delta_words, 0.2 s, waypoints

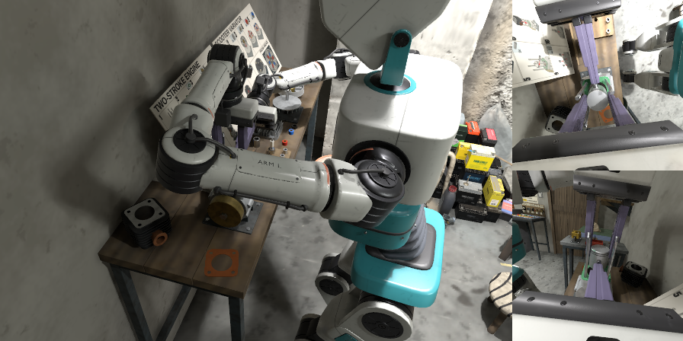R -48 652 828, -27 26 -93, -96 0 28, 0. L -62 626 782, 0 100 0, 95 0 -31, 49. Base. Camera 824, 0 65 76, 100 0 0

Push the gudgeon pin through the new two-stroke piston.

R left 2 near 6 tipaway 0 open 1 L up 1 close 10 B500500500
